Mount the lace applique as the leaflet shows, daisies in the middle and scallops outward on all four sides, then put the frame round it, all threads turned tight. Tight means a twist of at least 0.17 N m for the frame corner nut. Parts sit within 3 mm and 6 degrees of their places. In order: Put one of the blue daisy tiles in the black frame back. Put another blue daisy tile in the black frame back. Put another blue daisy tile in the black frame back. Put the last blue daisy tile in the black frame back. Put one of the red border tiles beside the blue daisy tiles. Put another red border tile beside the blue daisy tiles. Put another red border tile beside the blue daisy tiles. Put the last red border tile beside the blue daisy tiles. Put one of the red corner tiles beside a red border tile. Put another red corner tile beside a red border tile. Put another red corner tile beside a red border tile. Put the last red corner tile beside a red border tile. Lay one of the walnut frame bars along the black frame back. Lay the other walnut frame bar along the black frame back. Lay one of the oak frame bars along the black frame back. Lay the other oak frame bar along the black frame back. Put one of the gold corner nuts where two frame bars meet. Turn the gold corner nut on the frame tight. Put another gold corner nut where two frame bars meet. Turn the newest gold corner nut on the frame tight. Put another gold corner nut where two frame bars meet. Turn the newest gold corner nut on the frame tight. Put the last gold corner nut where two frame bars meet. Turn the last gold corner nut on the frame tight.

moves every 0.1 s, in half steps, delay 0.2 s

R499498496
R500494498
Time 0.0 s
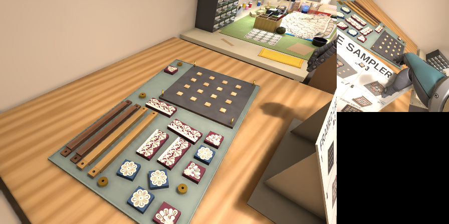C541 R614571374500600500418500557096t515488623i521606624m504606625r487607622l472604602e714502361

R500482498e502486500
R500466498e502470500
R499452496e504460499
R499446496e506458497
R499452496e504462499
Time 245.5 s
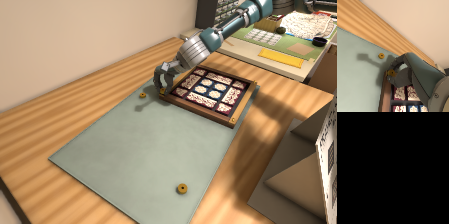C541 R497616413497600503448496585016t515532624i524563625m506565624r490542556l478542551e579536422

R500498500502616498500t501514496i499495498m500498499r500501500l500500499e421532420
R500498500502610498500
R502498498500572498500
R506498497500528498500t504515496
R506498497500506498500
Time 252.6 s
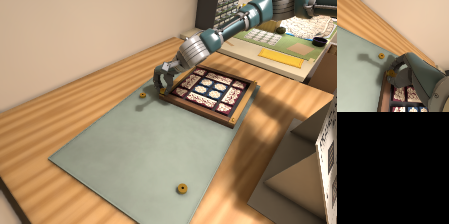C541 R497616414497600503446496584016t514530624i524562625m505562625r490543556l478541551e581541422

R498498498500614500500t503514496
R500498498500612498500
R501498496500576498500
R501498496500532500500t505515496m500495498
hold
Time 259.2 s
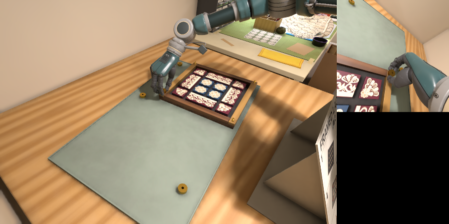C541 R498617414497600498419496442016t515532624i525562626m507565625r491540562l479540556e590533428

R502496500500524500500
R500498500500516500500r500501497l500501498
R500496498502514500500
R500496498502512500500
R500498498502512500500r499501499l500501499
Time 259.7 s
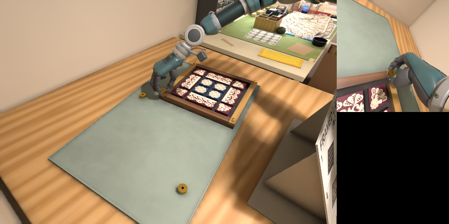C541 R498617414496600498406495465016t516532624i525562625m506564625r490540558l479540553e591526429

R500496500500514500500t500510497m500495498
R500496500500514500500t500512496m500494498r500501499l500501499
R500496500502514500500r500501499
R500496500502514500500r500502499e482476488
R500496500502514500500i498491497
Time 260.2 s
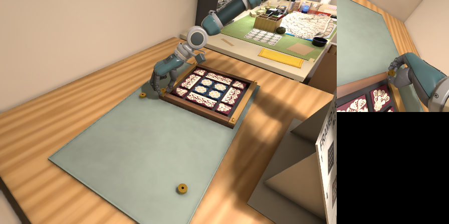C541 R498617414496600499403496478016t516532624i525562625m506564625r490542556l478542551e587518427

R502496500502512500500e489484491
R502498500502512500500e496494497
R502498498500514500500e502504502
R501498496500514500500
R502498498502514500500
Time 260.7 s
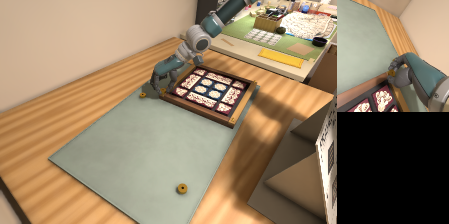C541 R498617414496600499401496490016t515532624i525562625m506564625r490543556l478542551e584513424

R504498497502524500500t501509497i498493498m501495498
R504500497500542500500t500508498m501496499
R502498500500554500500t501509498
R502498500502560500500t501511497i498491497m500494498
R502500498502574500500m500493497
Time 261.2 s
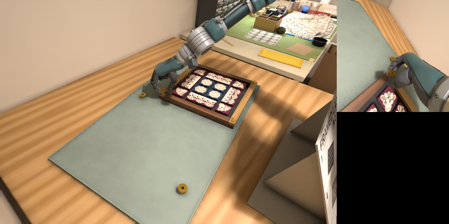C541 R498617413496600500402496519016t514532624i524562626m507565625r490543556l478542551e591525429

R502500498502596500500
R500500498500610500500e430524461
R500500498500614500500t501510497m500495498
R502498498502614500500t501508498i498494498m500497499
R502498498502614500500e423532434
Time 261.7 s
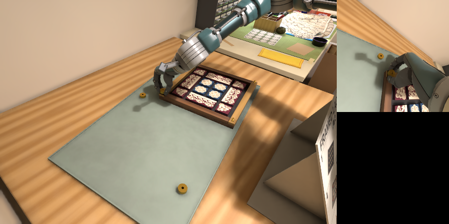C541 R497617414497600503443496582016t515532624i524562625m507564625r490543556l478542551e583531425

R502498498500614498500e424528425
R502498498500614498500e422528416
R503498496502584500500
R503498496502538500500t501510497i498493498m500496499
Rt501511497i498491498m500495499
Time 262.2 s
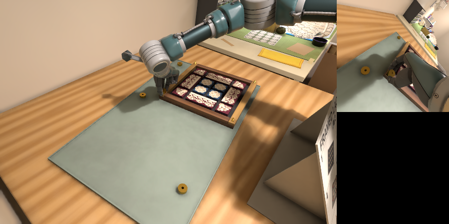C541 R497617414502600504546495589017t515532624i524563625m507564625r490543556l478542551e561540404

Rt500512496i498490497m499494498
Ri498491497m500495498
R503496496500492500500t500506499i499496499m500498499
R503492496500482500500t500499500i500501500m500501500
R504484497500452500500i500501500m500501500
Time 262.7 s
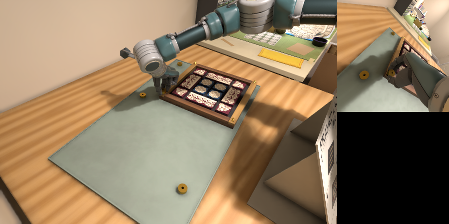C541 R497617414502600504549495587016t516532624i524563626m506564625r490543556l478542551e560540403

R502476500500410500500t499498500i500501500m500502500e551458564
R502478502500386500500t500498500i499501500m500502500e566452574
R504490501500380500500t500495500i499505500m500504500r500499502l500499501e578462572
R504500499500378500500t499494500i500506499m500504500r500498504l501498503e583472566
R504500497500378500500r500497505l501498506
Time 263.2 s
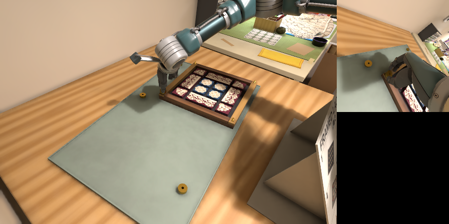C541 R497613414499600504473495596024t516528624i524567626m506568625r490543556l478541551e574531419

R504498497500386500500r500499506l500500504e581480548
R504498499500394502500r500499504l500500502
R502498500500406502500r500500504l500500502
R500496500500432502500i499499500r500500502
R498496500498456502500r500500502l500500502e498474498
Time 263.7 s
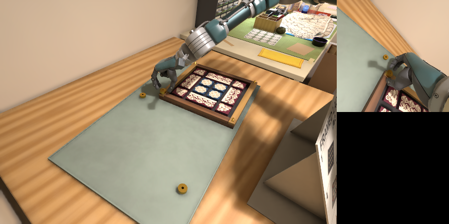C541 R498613414497600502407496536032t515524624i524571625m506570625r490540564l478540557e590526429

R500498500498468500500
R500496498500470500500
R502498498500470500500
R502498500500470502500l501499501
R502498498502470502500
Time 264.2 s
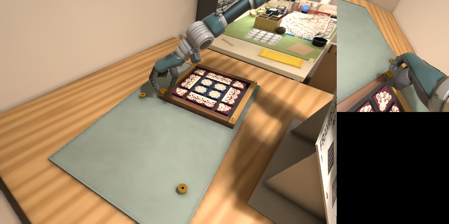C541 R498613414496600500400496495031t515524624i523570625m506570625r490540566l478540559e590518428

R503498496502474500500
R504498497500486500500
hold
hold
hold
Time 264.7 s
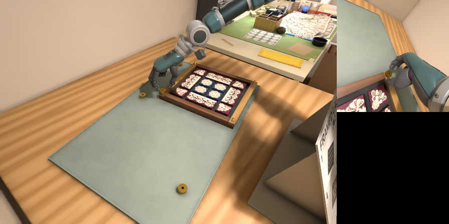C541 R498613415496600500403496478031t515524624i523570625m506570625r490540566l479539560e593522430

hold
hold
R503498496
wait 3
R503512494t500504500i500497500m500495500
R503524492
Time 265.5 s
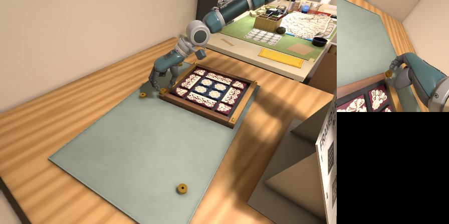C541 R498613414496600500403496478031t515524624i523570625m506570625r490540566l479539560e593523430

R503520492t500504500i500496500m500495500
Rt500503500i500496500m500500499
R503500496t500503500m500500499
Rt500503500i500496500
Rt500503500i500501500m500501500
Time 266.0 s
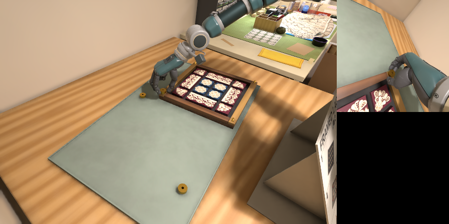C541 R498617414496600500403496478022t515529624i523565625m506567625r490540566l479539560e592524429

Rt499503500
Rt499500500i500499500
Rt501511496i499491498m500493498r500500498l500500499
R501498496500502500500t503523491i498485496m499487496r500500497l500500497
R502498498500504500500t504531486i498483494m499484494r500500497l501500497
R502498498500510500500r500500497l501501497
R501498496500516500500t503524491i498487496m500489496r500500497l501501497e506508503
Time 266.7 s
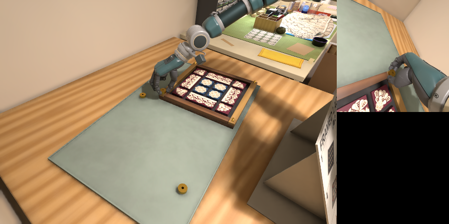C541 R498617413496600499402496479015t515534623i524563625m506566625r490540564l479539558e591524429

R501498496500526500500t502520492i497489496m500490496r500500497e511518507
R503498496500532500500t503523491i497489496m500489496r500500497l500500498
R501500496500534500500t503526489i497486495m500487495r500501497l500500498
R502498498500536500500t503524490i498487495m501488495l500500498e517544506
R502498498500536500500t503521492i498489496m501490496r500501498l500501498
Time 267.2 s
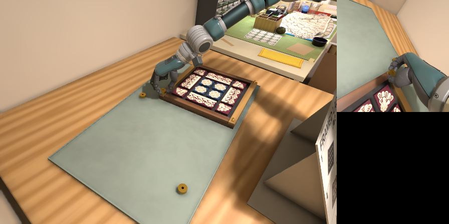C541 R498617413496600500400496499015t514534623i524562625m505566625r490540559l479540554e593526430

R502498498500536500500
R502498498502544500500t504523491i497487496m500487495r499501499
R502500498502572500500t504525489i497486495l500501499
R502500498500594500500t504524490m499487495r499501499e450524474
R502498498500586500500t504522491i497487495m499488495r500501499
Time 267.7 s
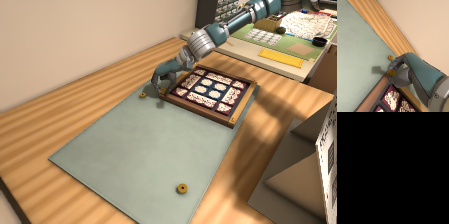C541 R498617413496600502405496530015t514534623i524563625m506566625r490541557l479541552e594533430

R502500498502568500500r500501499
R504498499502558500500t504520493i498488496
R504498499500556500500t504523490i498486495m500487495r500501500
R504500499500558498500t504527488i497484494m500486494e458510469
R504498499500558498500t505530486i496483493m500484493
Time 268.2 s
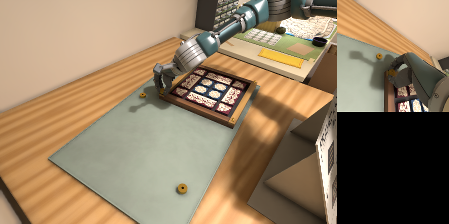C541 R497617413497600504451495587015t515534623i525563625m506566625r490543556l478542551e581540422

R504498499500558498500
R506498499500558498500t508529487m499484493
R506498499500556498500t509529486i496484494
R506498499500552498500
R506498497500532498500e475504475
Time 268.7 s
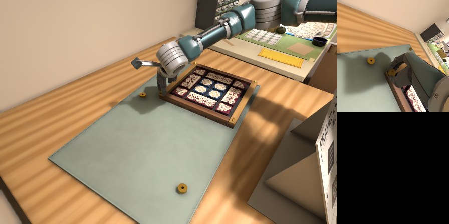C541 R497617413500600504501496600014t511535623i525561625m507566625r490543556l478542551e570543413

Rt511530486
R508498499500504500500
R508498499500502500500t503527487i497487495m499482492
hold
Rt500526488
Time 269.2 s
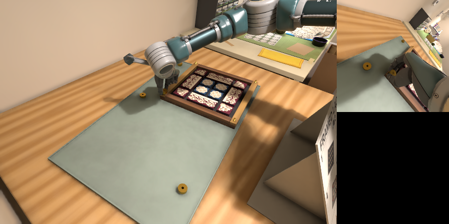C541 R497617413500600505520495598011t519537623i524559624m506566625r490543556l478542551e567544410

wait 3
R508498499500514498500
R508498499500526498500t499526487i498488495
R506498499500530500500
R506498499500528500500
R506498499500518498500t502528487i497491496
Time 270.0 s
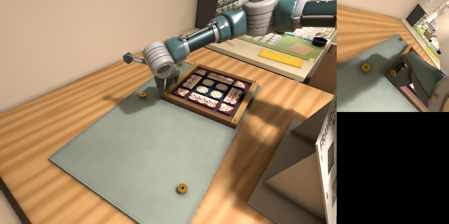C541 R497617413501600505532495595011t517536623i524557624m506566625r490543556l478542551e565545407

R506498497500508498500
Ri498493497
hold
hold
R502498498500500500500
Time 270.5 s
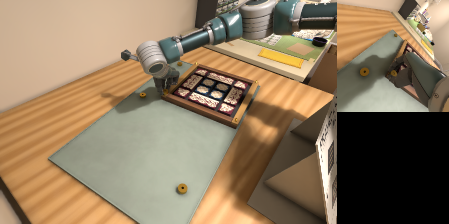C541 R497617413502600505542495591011t515536623i523556623m506567625r490543556l478542551e564546405

hold
hold
Ri499494498m500481491
R502498498500500500500
hold
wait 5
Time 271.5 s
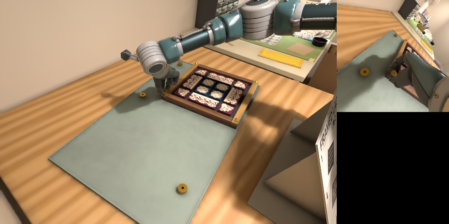C541 R497617413501600505542495591010t515536623i523555623m507567625r490543556l478542551e563546405

hold
R504498497500486500500t503523491i499496499m498484493
R506498499500474500500t501509497i500499499m499493497
R506498499500472500500t500499500i500500499m501500500
R506500499500476500500t500499500i500501500m501501500
R504498499500482500500t499499499i500501500m501502500
R504496497500488498500t499499499i500502500m500503500
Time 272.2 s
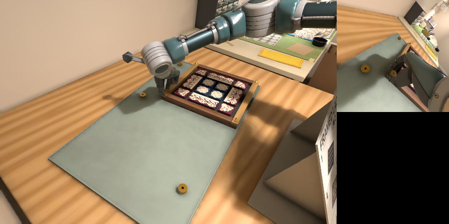C541 R497617413501600505526495596013t516534623i524557623m507568625r490543556l478542551e567545409

R502492498500492500500t499495500i500507500m500505500r500499501l500500501
R502486500500486500500t499491501i500511501m500505500r500497503l500499504
R508482497500448500500i500513501m500502500r500498506l501497504
R511482494500406500500i500506501m499499500r500499506l500499504e569464565
R513488494500384500500m499497501r500500503l500500503e590462573
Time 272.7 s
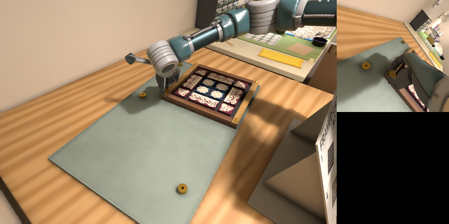C541 R497615413501600505511495599029t515526624i524566624m507573625r490541558l478541553e572542415

R508494497500380500500r500500502l500500503e591468563
R504500497500380500500m500499500r500500502e592476552
R502500498500388500500r500500502
R502496498500428502500r500500502l501500501
Rl501500501
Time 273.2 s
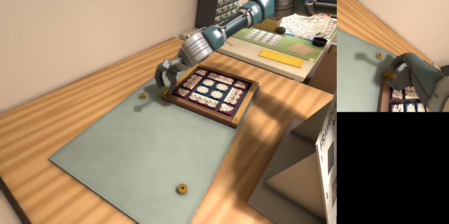C541 R500613413497600503419496558032t514523624i524570625m506571626r490540564l478539558e594535430

Rr500500501
R500500498498500500500l500500501
hold
R502498498
R502500498t501501501i500499501m500497500
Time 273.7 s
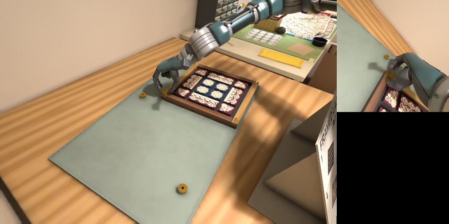C541 R500613413496600502408495540032t514523624i524570625m506571625r490540566l479539559e596534431

R500512498t501504501i500497501m500495500
R500524498i500496500m500495500
R499518496t500506500i500494500m500495500
Rt500506500i500494500m500495500
R502502498t500506500i500494500m500501500
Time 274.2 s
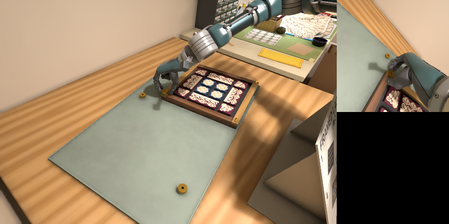C541 R499616413496600502408496540025t515526625i524567626m506566625r490540566l479539560e595536430

Rt500506500i500494500m500501500
Rt500507498i499496499m500495498
Rt502519493i498491496m500487495r500500498l500500498
Rt504531486i497485493m499482492r500500497l501500497
Rt504534484i497483493m499482492r500500497
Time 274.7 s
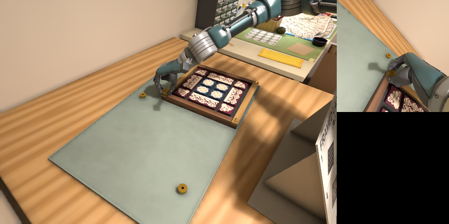C541 R499616412496600502408495540017t515531625i524561626m506565626r490540566l478539560e595536430

R502500500500502500500r500500497l501501497e496496499
R502500500500506500500m499482492r500500497e496496499
R502500500502512500500r500500497l500500498
R502500500502518500500r500500497l500500498
R502500498500530500500
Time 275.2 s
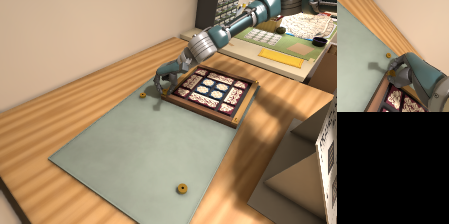C541 R499617412496600502409496541014t515533624i524560625m507564625r490540561l479540555e595535430

R502500498500542500500t506532485m499481491r500501497l500501498
R502500500500546500500
R502500500500548500500e465508482
R502498500502548500500t510532485i497486494m498480491r499501499l500501499
R502498500502548500500
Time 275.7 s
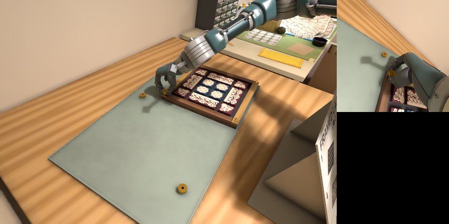C541 R499617412497600503428496569013t510533624i524559625m507565626r490541557l478541552e588538427

R502498500500548500500t514532485r500501499
R504498501500546500500
R504498501500530498500t517531485m501479490r500501499
hold
Rt518531485i496487495
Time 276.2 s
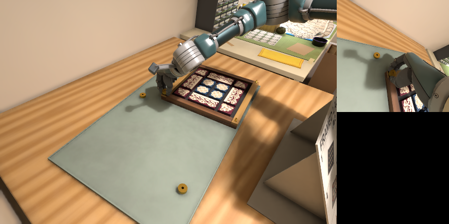C541 R499617412498600504461495592011t507535623i525558624m505565626r490542556l478542551e581541422

hold
R504498499t519532485
Rt520532485i495486494
hold
hold
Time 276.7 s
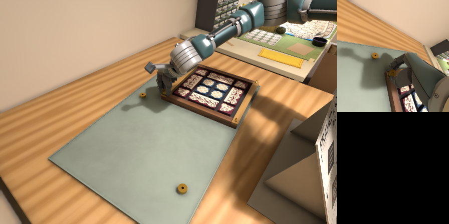C541 R499617412498600504462496593012t508535623i525558625m508566626r490543556l478542551e580541422

R502498498500500500500t521533484i496485494m497478489
hold
hold
Ri495483492m503482491
hold
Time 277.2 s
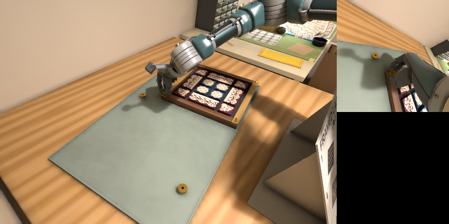C541 R499617412498600504462495592012t511534624i525559625m501563625r490543556l478542551e581541422

R502498498500500500500t509530485i496482493m503480491
Rt491514493i498487495m501486494
hold
Rt491512493m500489495
Rt492512491i498487495m500488494
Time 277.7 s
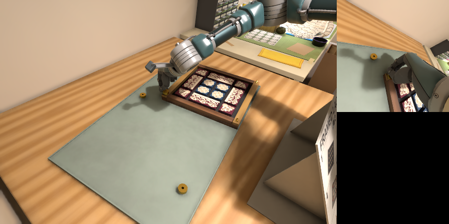C541 R499617414498600504462495593000t528553617i522555624m505556623r490543556l478542551e581541422

hold
R504498487500496500500t497509492i499488496m500488494
R504498487500486498500t495497499i501494498m500495497r500499502l500500501
R507498489500476498500t492478506i501507502m501507501r500498506l501498505
R505498489500472500500t492471507i502516503m501514502r500497507
